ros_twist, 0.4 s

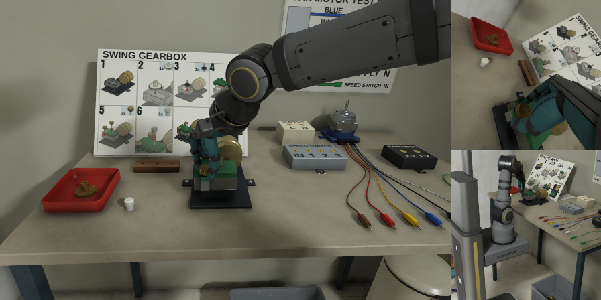R 391 319 938, -1 -1 -100, 84 55 -2, 16, tips 13 20 104, 12 59 105, 6 38 53. Base. Camera -33 319 1179, 90 -8 -42, -7 -100 4

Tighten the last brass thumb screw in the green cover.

twist: {linear: {x: 0.000, y: 0.000, z: 0.001}, angular: {x: 0.02, y: -0.01, z: 1.77}}
gripper: {position: 0.016}
thumb: {thumb_x: 0.000, thumb_y: 0.000, thumb_z: 0.000}
index: {index_x: 0.000, index_y: 0.000, index_z: 0.000}
middle: {middle_x: 0.000, middle_y: 0.000, middle_z: 0.002}
cmd_vel: {linear: {x: 0.000, y: 0.000}, angular: {z: 0.000}}
